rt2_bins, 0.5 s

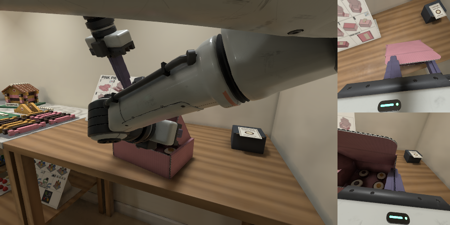R 568 -173 126, 93 0 -37, 0 -100 0, 2. L 548 1 245, 48 0 -88, 0 -100 0, 0. Base. Camera 158 -382 301, 84 49 -24, 52 -86 4

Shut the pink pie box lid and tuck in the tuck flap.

0 128 128 128 128 128 128 255 116 129 89 128 145 127 255 128 128 128
